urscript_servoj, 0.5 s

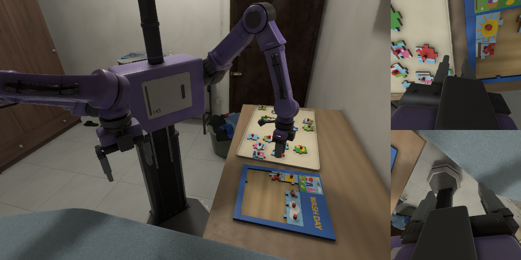R joints 155 63 42 127 86 104 -161, 382 -248 295, 0 0 -100, 0 -100 0, 94. L joints 142 12 -15 122 6 -22 7, 394 357 77, 0 0 -100, 35 -94 0, 30. Torso joints 752. Base. Camera 858 -318 649, -75 43 -50, 53 84 -7
servoj([2.7080, 1.0933, 0.7297, 2.2225, 1.4931, 1.8067, -2.8043]) # right
rq_move(0) # right
servoj([2.4818, 0.2055, -0.2574, 2.1267, 0.0970, -0.3787, 0.1224]) # left
rq_move(174) # left
set_torso([0.752])
set_base([0.000, 0.000, 0.0000])

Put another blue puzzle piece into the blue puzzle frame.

servoj([2.4882, 0.2257, -0.4206, 2.1797, 0.3939, -0.3354, 0.4864]) # left
set_base([0.000, 0.000, 0.0001])
